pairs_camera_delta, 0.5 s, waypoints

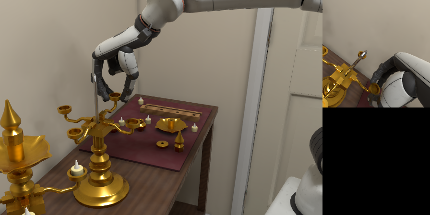R -120 -35 931, -2 87 49, -94 -18 28, 25, tips 21 44 176, 34 90 178, 8 90 178, -15 61 80, -31 59 72. Base. Camera 1345, 2 -91 -42

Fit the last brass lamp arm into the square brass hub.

position x=+0 y=+7 z=+3 rotation rx=+1.5 ry=+0.3 rz=-0.5 grip=-15 thumb thumb_x=+2 thumb_y=+29 thumb_z=-10 index index_x=-2 index_y=-15 index_z=-5 middle middle_x=-1 middle_y=-13 middle_z=-6 ring ring_x=+0 ring_y=+0 ring_z=+0 little little_x=+1 little_y=+0 little_z=+1 | base forward=+0 left=+0 turn_left=+0.0
